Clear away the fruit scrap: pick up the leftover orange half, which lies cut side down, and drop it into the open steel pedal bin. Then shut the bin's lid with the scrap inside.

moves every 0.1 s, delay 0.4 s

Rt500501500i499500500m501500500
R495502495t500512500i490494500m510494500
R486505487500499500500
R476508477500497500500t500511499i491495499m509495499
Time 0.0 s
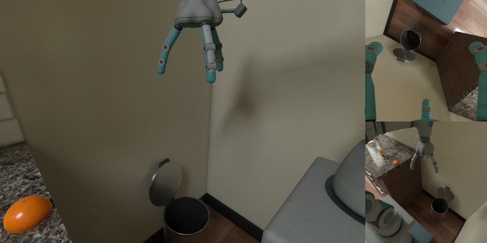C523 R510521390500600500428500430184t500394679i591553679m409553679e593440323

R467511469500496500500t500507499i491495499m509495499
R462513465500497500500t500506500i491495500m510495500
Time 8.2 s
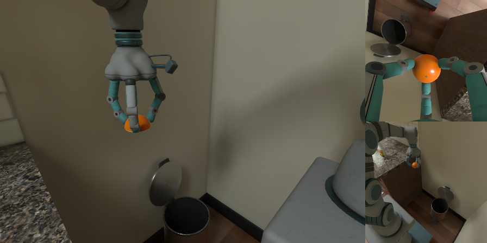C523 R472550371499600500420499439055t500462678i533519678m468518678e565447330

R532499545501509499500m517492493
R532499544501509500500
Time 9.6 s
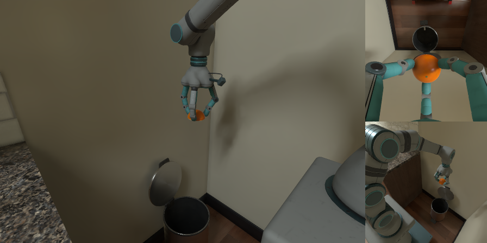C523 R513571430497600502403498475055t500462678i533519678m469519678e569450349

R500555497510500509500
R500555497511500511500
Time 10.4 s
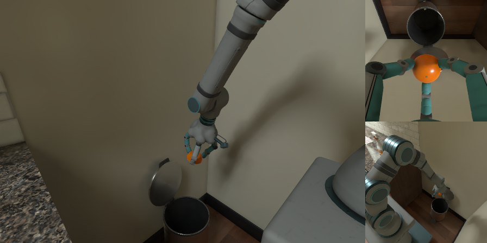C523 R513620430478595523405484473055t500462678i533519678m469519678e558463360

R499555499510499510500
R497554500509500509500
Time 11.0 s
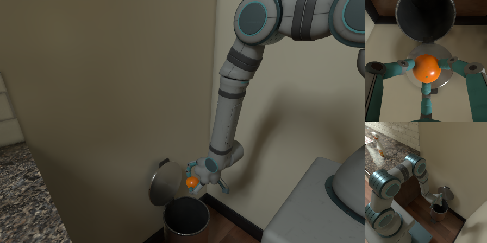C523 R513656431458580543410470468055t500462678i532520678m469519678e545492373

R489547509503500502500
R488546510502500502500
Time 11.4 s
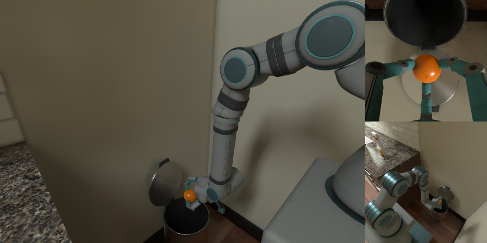C523 R509681435451572550413465465055t500462678i532520678m469519678e540525379

R491533507501500501500
R493522505501500501500
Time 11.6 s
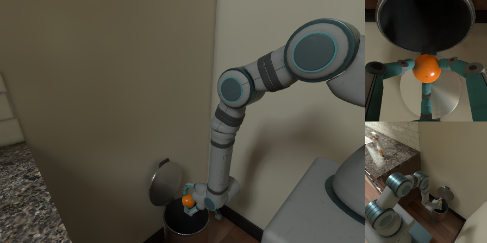C523 R506691437450570551414464464055t500462678i532520678m469519678e539537380

hold
hold
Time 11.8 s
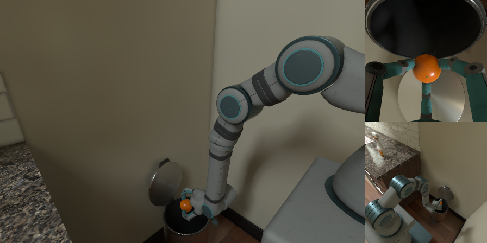C523 R505698439450569552414464464055t500462678i532520678m469519678e539542379

Ri481491492m518493493
R499501499
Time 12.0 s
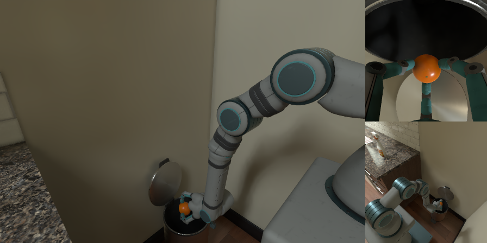C523 R503705441449569552414464464055t500462678i532520678m469519678e540551379

hold
hold
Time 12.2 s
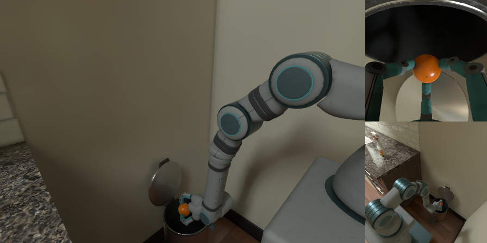C523 R503706441449568552414464464055t500462678i532520678m469519678e540554378

Rt500506498i490495496m509496497
Rt500499500i499500500m500499500
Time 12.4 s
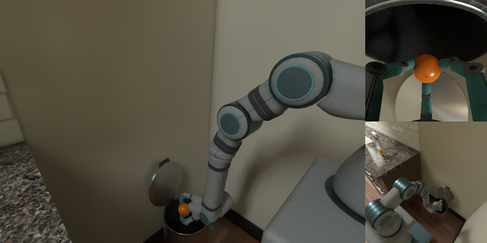C523 R503706441449568552414464464055t500462678i532520678m469519678e540554378

Rt500498500i502501500m498501500
Rt500496500i503502500m497502500
Rt500490500i509505500m490506500
Rt500483500i514507500m485508500
Rt500488500i511506500m488506500
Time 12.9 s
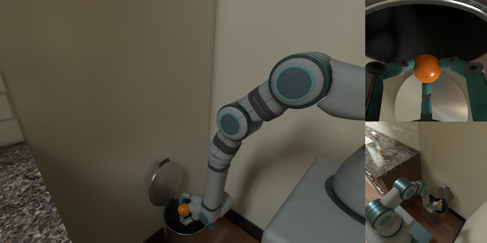C523 R503706441449568552414464464056t500462678i533520679m468519679e540554378

hold
Rt500499501i502501500
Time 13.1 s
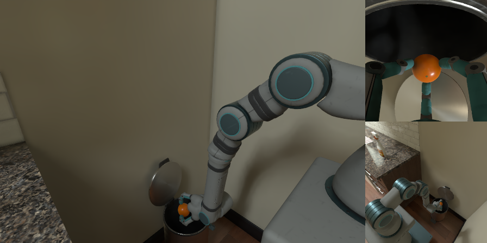C523 R503706441449568552414464464061t500459678i535522679m466520678e540554378

hold
hold
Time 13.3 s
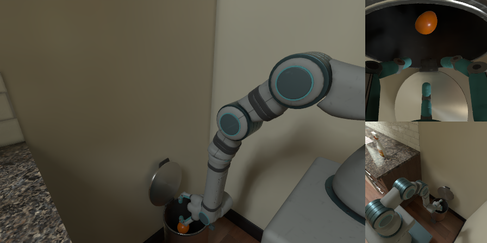C523 R503706441449568552414464464082t500448678i544526679m457525679e540554378

hold
R498489503501499500500t500495500i505502500m494503500
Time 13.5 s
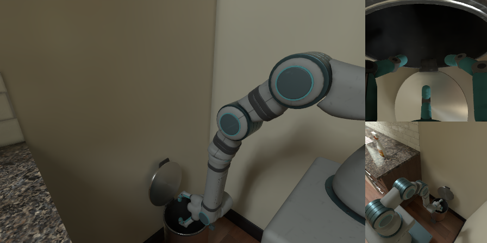C523 R503706441449568552414464464090t500445679i547528679m453527679e540554378

R495477505502499500500t500493500i507503500m493504500
R492465509502499500500i506503500
R491458509503498499500
R490454511504497499500
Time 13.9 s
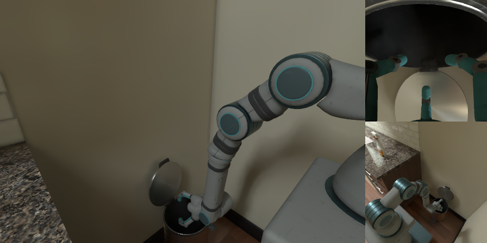C523 R503706441449568552414464463090t500445679i547528679m453527679e540552378

R490453511503497500500
R489452512503498500500
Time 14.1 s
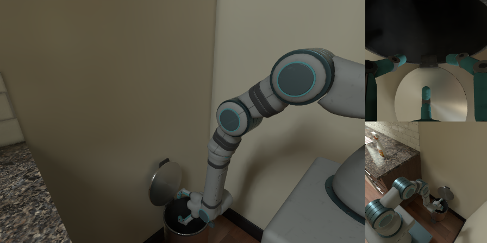C523 R501699442448567553415464462100t500440679i552530679m448530679e539546379

R490453511504498499500
R490453511504497499500
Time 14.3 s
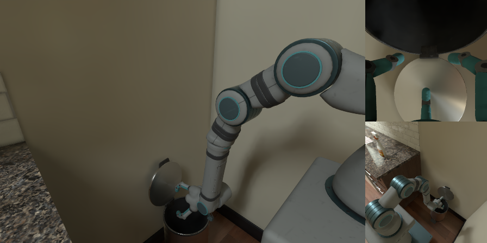C523 R500692444448567554415465461104t500438679i553531679m447531679e539541379

R489454512503497500500
R485458515503498500500
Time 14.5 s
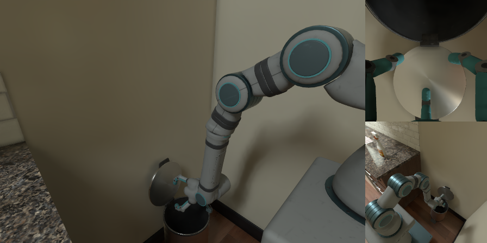C523 R497681446447565554416467458104t500438679i554531679m446531679e539532380

R482466516503498500500
R479481518
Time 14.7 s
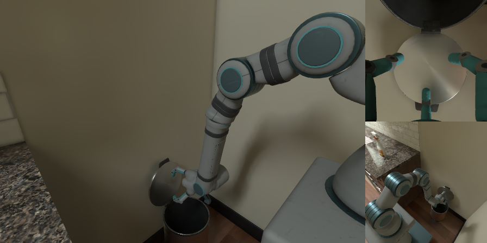C523 R495668449447564555416469455104t500438679i554531679m446531679e539519379

R478497519
R483510514
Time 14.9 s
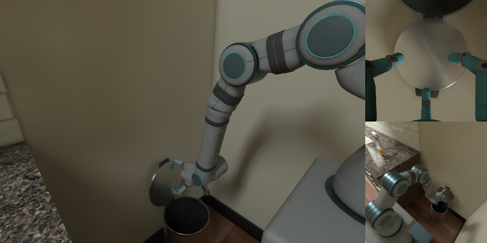C523 R493661451446563556417470453104t500438679i554531679m446531679e540515379

R491519508
R497521503
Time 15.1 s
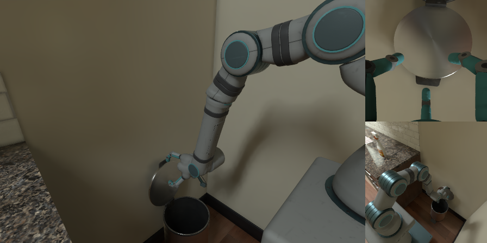C523 R489653454445562556418471451104t500438679i554531679m446531679e540509378

R500518500
R501510499
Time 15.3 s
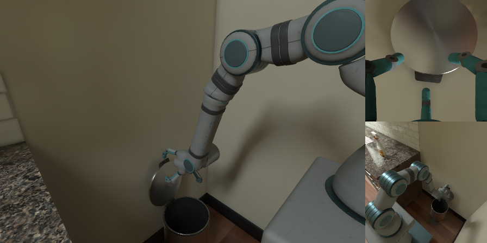C523 R483652460445561556418471451104t500438679i554531679m446531679e538513379

hold
hold
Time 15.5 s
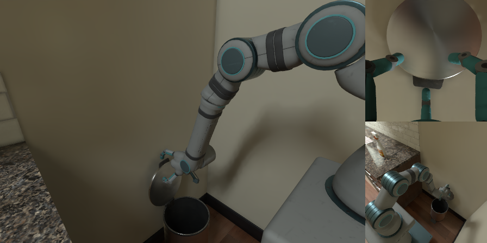C523 R481656461445562556418471451104t500438679i554531679m446531679e538515379

R509498493t500506500i495497500
R517497485500500501500t500512500i490494500
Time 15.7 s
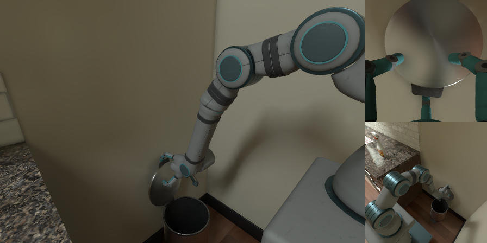C523 R481660461445562556418471451104t500438679i554531679m446531679e538519380

R523500480501500502500t500512500i489494500
R525504478502501502500t500513500i489494500
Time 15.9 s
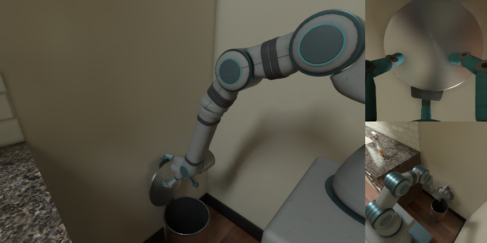C523 R481661461445561556418471451105t500438679i554531679m446531679e537520380

R529507475501501502500t500513500i489494500
R531509473500501503500t500501499i499499499m502499500
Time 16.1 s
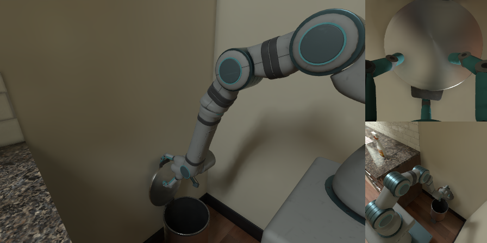C523 R483660460445562556418471451104t500439679i553531679m446531679e538519380

R533514471500502504500t500500498i498499498m507496499
R533518471500502504500t500501498i496498498m511494499
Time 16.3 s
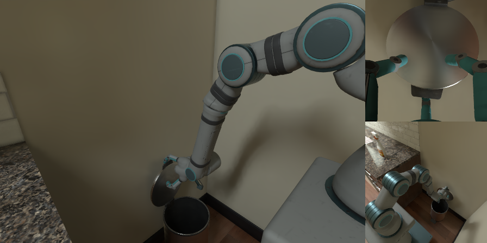C523 R489660454444560557418470451090t500449679i545526679m446531679e539517379

R533523472500501503500t500505498i493496497m511494498
R532528473501501503500t500507499i492495498m510494499
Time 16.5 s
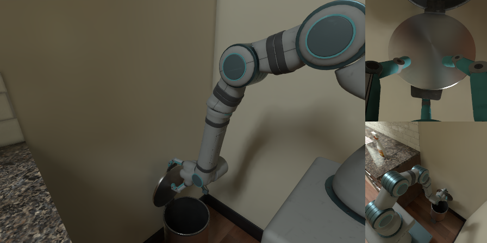C523 R494661450444559557418470451083t500455679i540523679m446531679e540517379

R530532474501501503500t500507499i493496499m508495499
R528534477500501503500t500506499m506496499
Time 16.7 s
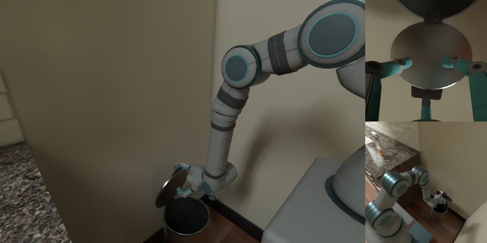C523 R503665442443558558418467453081t500455678i539523678m448530678e542521379

R525537479500501503500t500505499i495497499m505497499
R522539481500501503500t500505499i495497499m505497499
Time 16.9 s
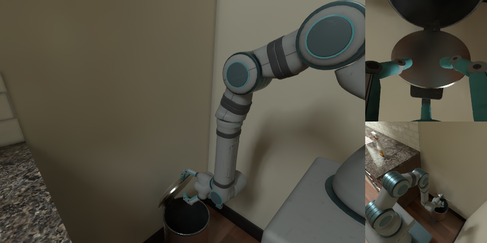C523 R508669438442557558419466453072t500458677i536521677m454527678e542523379

R519538484500502503500t500495503i505503503m500500502
R514535488500501503500t500494503m500500503
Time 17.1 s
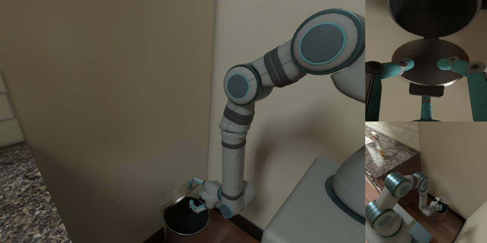C523 R517678431441555559419464454059t500463676i531518676m460523677e545535379

R511532491500501502500m500500503
R508528493500501501500m503499501
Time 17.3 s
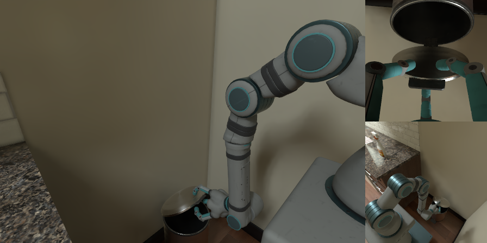C523 R522686427440554560420462454054t500466676i528516675m462522676e547545379

R506524495500501501500t500501500i498500500m502499500
R505521497500501501500t500501500i501501500m502499500
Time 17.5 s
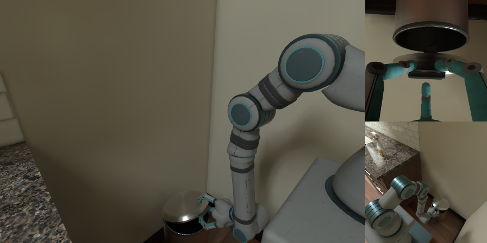C523 R525693424440553560420460455051t500467676i528516676m464521676e548550378

R504517497500501501500t500501500
R502513497t500499500
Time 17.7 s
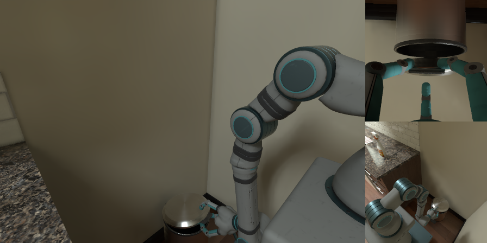C523 R527700422439551561421459456061t500461679i534519679m462521679e550558377

R500506499
R501501500499500500500
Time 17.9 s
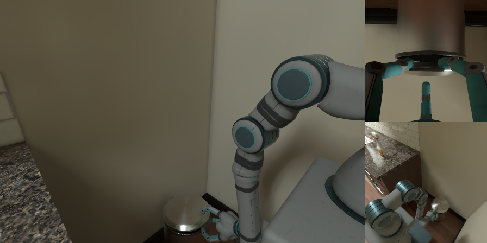C523 R529707421439550561421458456059t500461679i533519679m464521679e553567375

R501500500
hold
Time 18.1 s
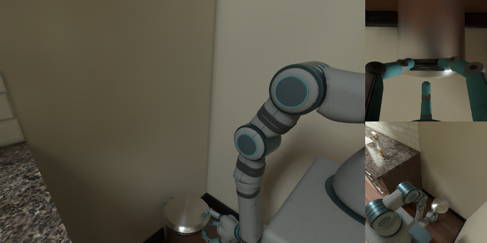C523 R530710420439550562421457456060t500461679i534520679m465520679e554570374

R501500499t500494500i505503500m495503500
R506500495t500482500i515509500m485509500
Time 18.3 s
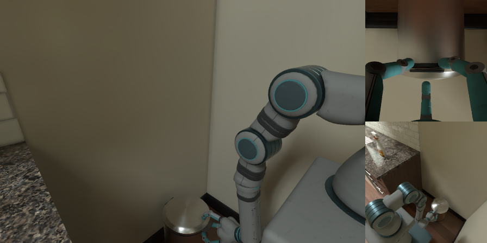C523 R530711420439550562421457456060t500460679i535520679m465520679e554570374

R512499489t500471500i525514500m475514500
R515496487499500498500t500469500i528516500m473516500
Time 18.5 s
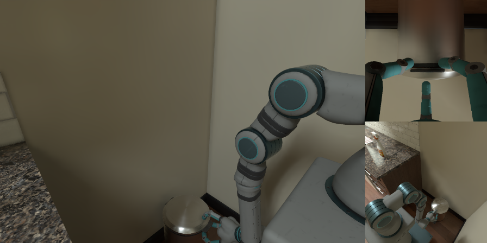C523 R530711420439550561421456457060t500460679i535520679m465520679e554570374

R514492489498500497500
R510482493496500495500m489506499e491473516
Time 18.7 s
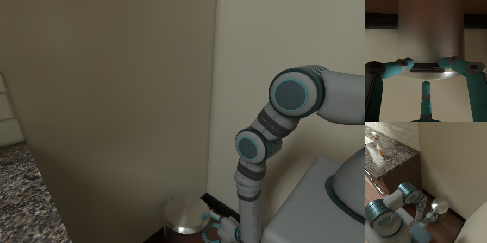C523 R530711420439550561421456457062t500459679i535520679m465520679e554570374

R507472495494500493500e483459523
R502464498494500493500e480450522
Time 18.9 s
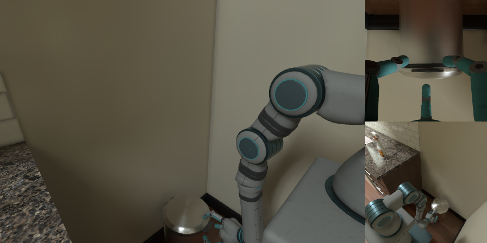C523 R534711417439551561421457457101t500438679i552530679m448530680e555569374

R501461498494500493500e483446516
R500459500494500493500
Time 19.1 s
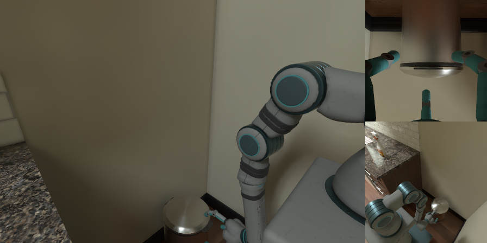C523 R537709415441554560419458458130t500424679i565537679m436537680e553564377

R500459501495500494500
R499463501496499496500
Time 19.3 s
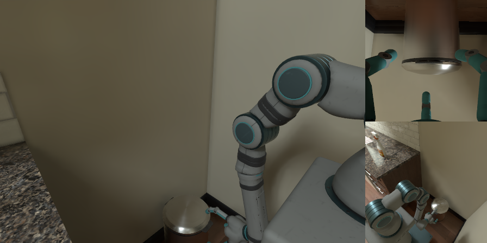C523 R538702414444560557417461460134t500423679i567538679m434538679e549553382

R499473501497499497500
R499485501
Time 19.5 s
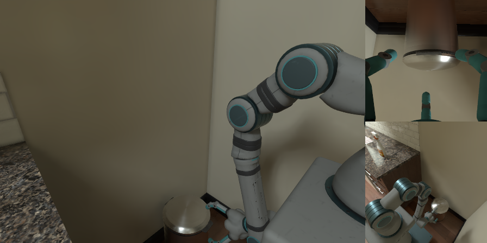C523 R539693413448566555415464462134t500423679i567539679m433538679e546541384

R499494500
hold
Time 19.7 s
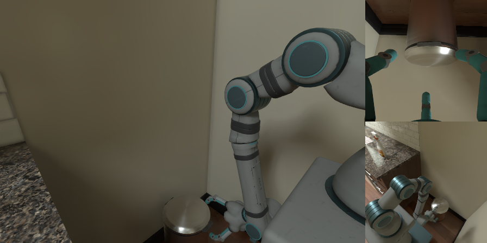C523 R539686413450569553414466463134t500423679i567539679m433538679e545535384

hold
hold
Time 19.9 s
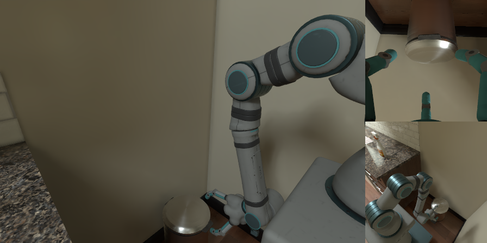C523 R539680413452572551413468463134t500423679i567539679m433538679e545526385

hold
hold
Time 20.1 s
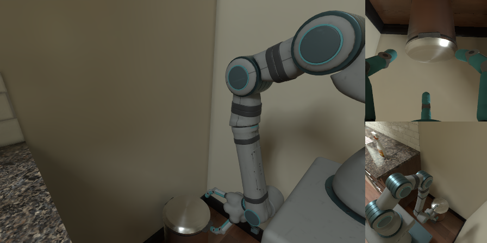C523 R539679413452572550413468463134t500423679i567539679m433538679e545525384

hold
hold
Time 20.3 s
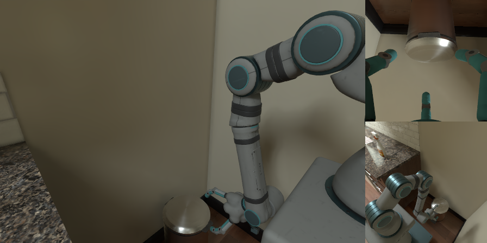C523 R538679413452572550413468463134t500423679i567539679m433538679e545525384

hold
hold
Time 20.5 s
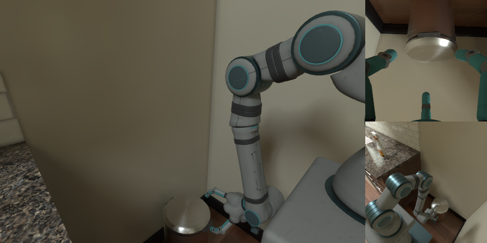C523 R538679413452572550413468463134t500423679i567539679m433538679e545525384

hold
hold
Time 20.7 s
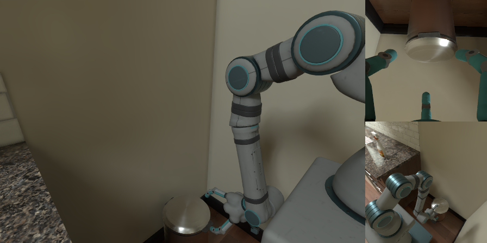C523 R538679413452572550413468463134t500423679i567539679m433538679e545525384

hold
hold
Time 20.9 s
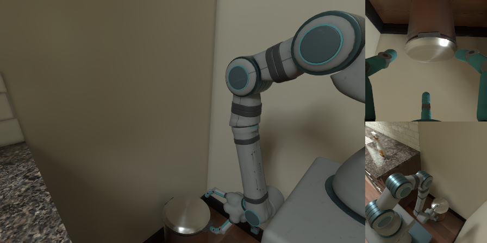C523 R538679413452572550413468463134t500423679i567539679m433538679e545525384

done
